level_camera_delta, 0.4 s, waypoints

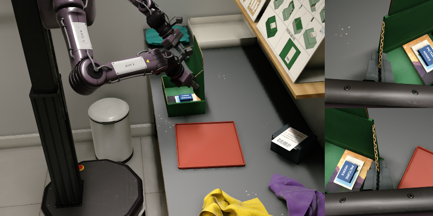R 93 919 1458, 57 75 35, 55 -2 -84, 2. L 71 918 1707, 62 75 -24, -39 3 -92, 2. Base. Camera 1870, -2 57 82, 100 4 0

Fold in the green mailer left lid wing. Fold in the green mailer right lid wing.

R489504511504532491498 L490504486498466490498 B500500500
